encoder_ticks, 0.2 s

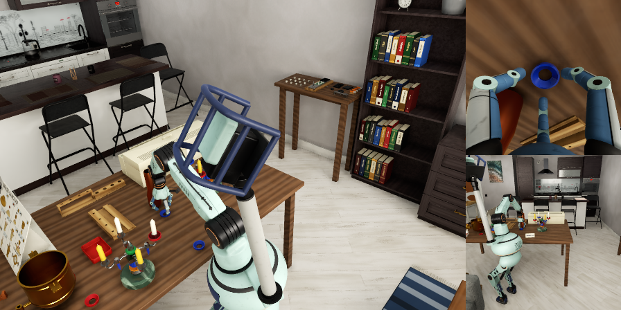R joints 75 54 79 13 45 -123, 115 -587 42, 0 -1 -100, 79 62 0, 65, tips 0 -41 147, 35 20 146, -35 20 147. Torso joints 236. Base. Camera 252 904 1230, -30 -80 -52, -92 38 -6
2904,2665,2945,2197,2556,654,65,0,-41,147,35,20,146,-35,20,147,236,0,0,2048

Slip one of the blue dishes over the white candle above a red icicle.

2901,2676,2946,2200,2544,653,65,0,-41,147,35,20,146,-36,20,147,236,0,0,2048
